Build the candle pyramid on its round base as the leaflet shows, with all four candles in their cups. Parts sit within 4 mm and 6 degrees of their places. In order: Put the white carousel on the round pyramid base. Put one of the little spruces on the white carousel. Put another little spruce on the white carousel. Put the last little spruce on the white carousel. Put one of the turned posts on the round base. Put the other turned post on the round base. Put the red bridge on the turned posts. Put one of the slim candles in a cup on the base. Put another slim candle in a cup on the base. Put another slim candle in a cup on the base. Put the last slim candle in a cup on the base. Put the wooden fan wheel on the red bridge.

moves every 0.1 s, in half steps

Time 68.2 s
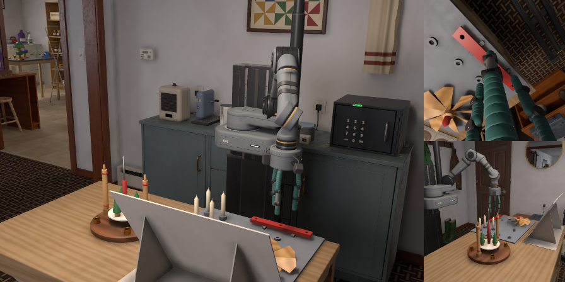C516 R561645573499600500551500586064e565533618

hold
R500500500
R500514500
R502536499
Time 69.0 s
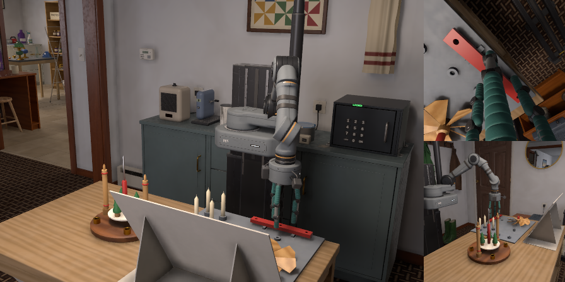C516 R561658573500600500552500585064e565541613

R500528500
R499512498
hold
hold
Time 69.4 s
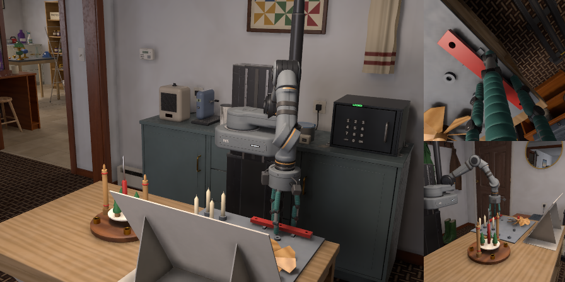C516 R561661572500600500552500585064e565543611

R500500500500500500464
hold
hold
hold
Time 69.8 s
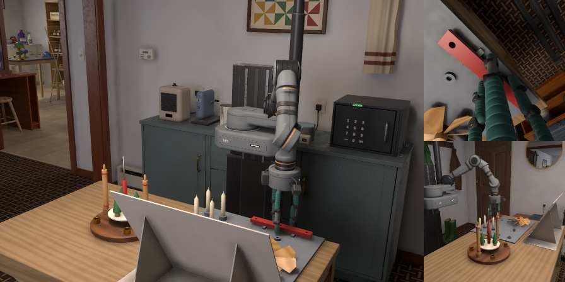C516 R561661572500600500552500585052e565543611

hold
hold
hold
hold
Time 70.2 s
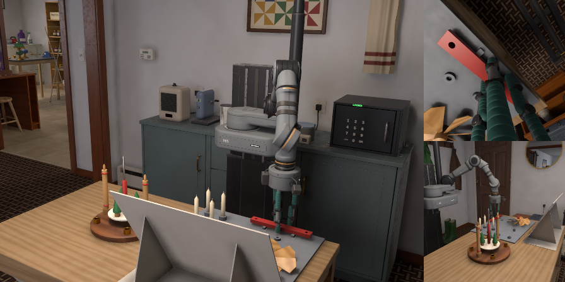C516 R561661572500600500552500585038e565543611

hold
hold
R498476501
R494450501
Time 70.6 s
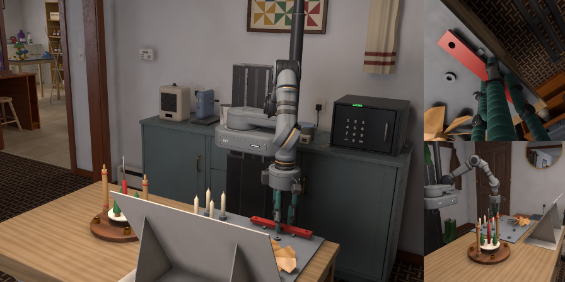C516 R561661572500600500552500585038e565542612

R473428502
R451420503
R429422502
R416432503
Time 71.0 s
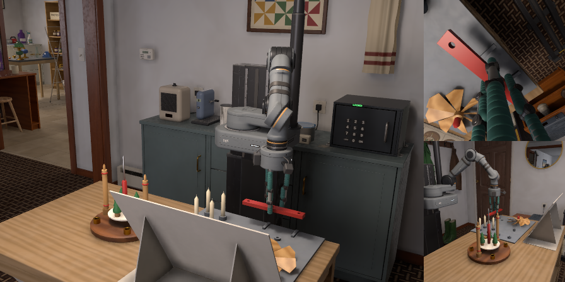C516 R554645573500600499552501585038e560532618

R407440504
R404442503
R404444503
R403448504500500500500
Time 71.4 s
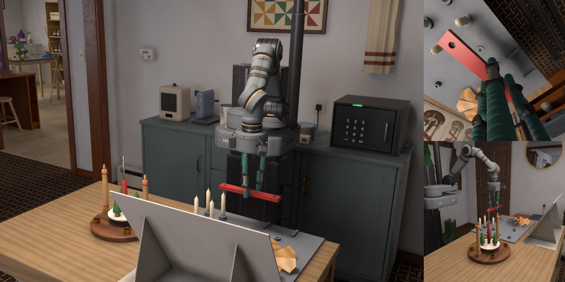C516 R532630574500600500552500585038e549526622

R403450504
R401450505
R403450504
R403452504
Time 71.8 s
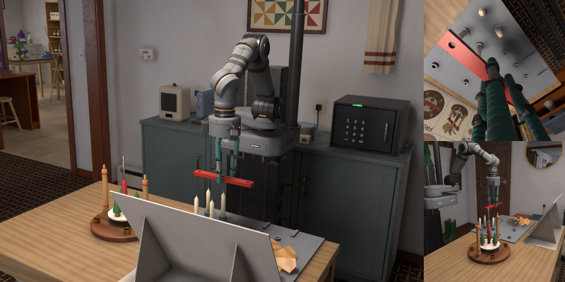C516 R511619575500600500552500585038e538523623

R403452504
R401452505
R401452505498500501500
R401454505
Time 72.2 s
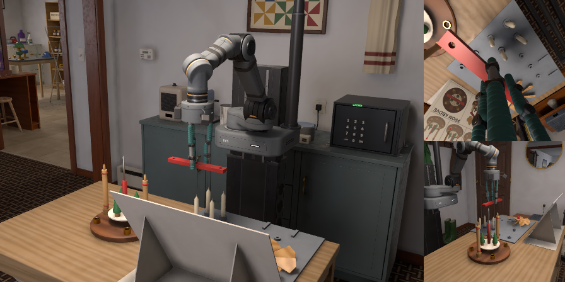C516 R490609577500600499552501585038e525523623

R401456505
R399458506
R396462506
R395468507
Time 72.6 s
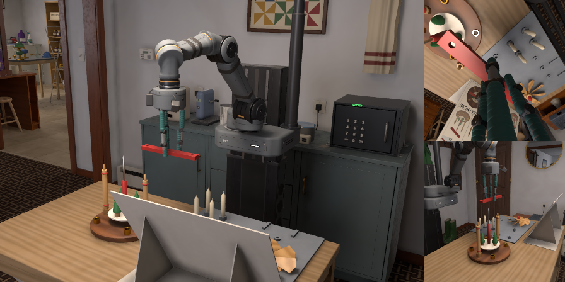C516 R471600578500600499552501585038e509525621

R392478506497500499500
R392490506
R395504507
R401516505
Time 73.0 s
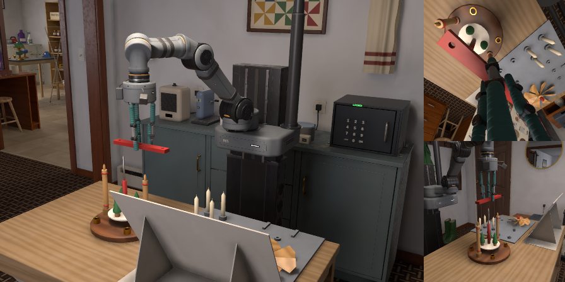C516 R448596580501600499552501585037e489532620

R426522504
R453520502
R478512499
hold
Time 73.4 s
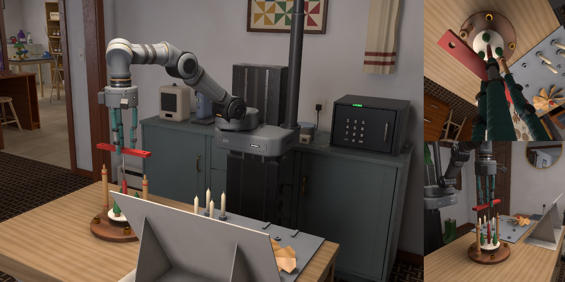C516 R434600581501600498553501585038e478538619

hold
hold
R502508499503502501500
R503516498504504500500
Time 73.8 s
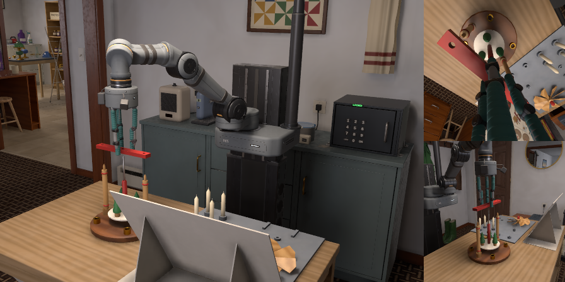C516 R434601581500600499553501585038e478538619

R503520498
R502522499
R500526500
R500530500e508514493
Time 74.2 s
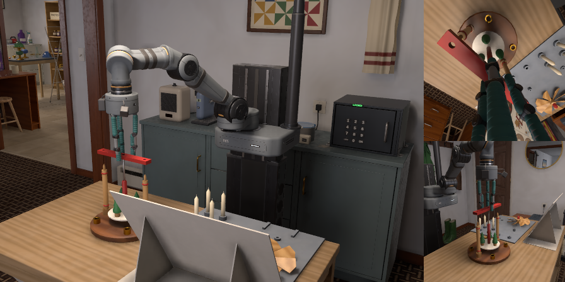C516 R434606580501600500554500584037e479539618

R499536498
R499538498
R500534500501500502500
R498530501
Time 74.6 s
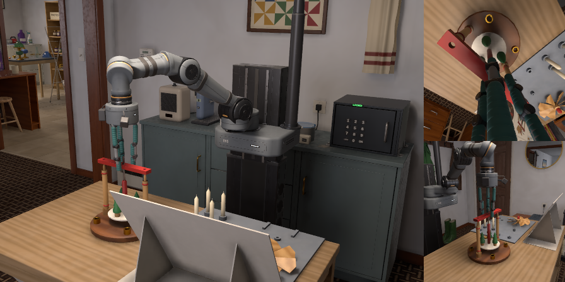C516 R434614580500600500554500584037e480543616

R500530500
R502530499
R500518500
hold
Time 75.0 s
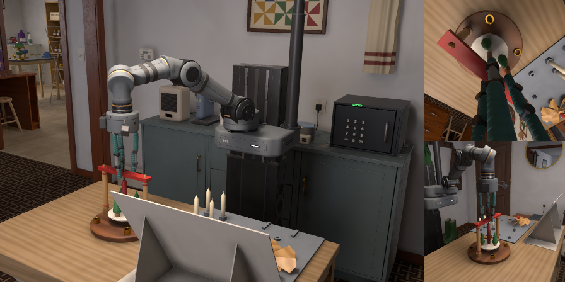C516 R434620580500600500554500584038e481544616

hold
hold
R500500500500500500520
hold
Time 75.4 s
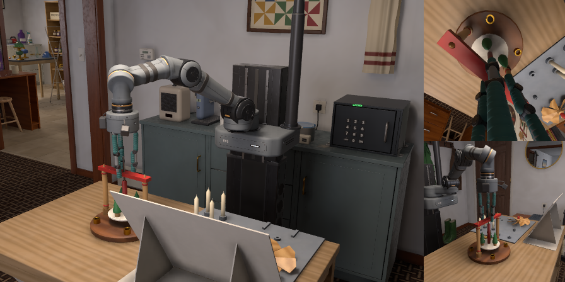C516 R434619580500600500554500584040e481544616

hold
hold
hold
hold
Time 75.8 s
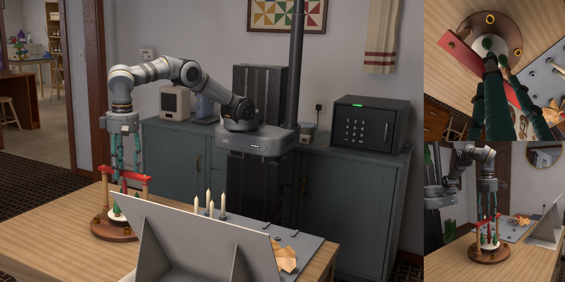C516 R434619580500600500554500584058e481544616

R500490500
R500470500
R500450500
R503440498500498500500
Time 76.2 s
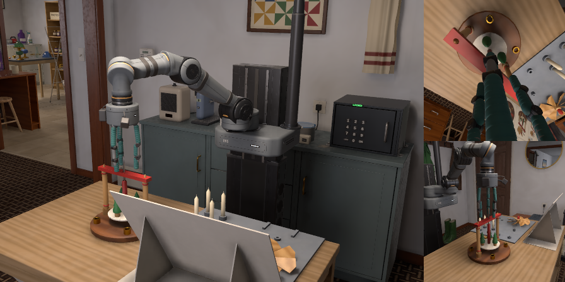C516 R434612580500600500554500584058e481542616

R515438494501496502474
R534442487503490505500
R554454485508482509500
R566478486511476514500
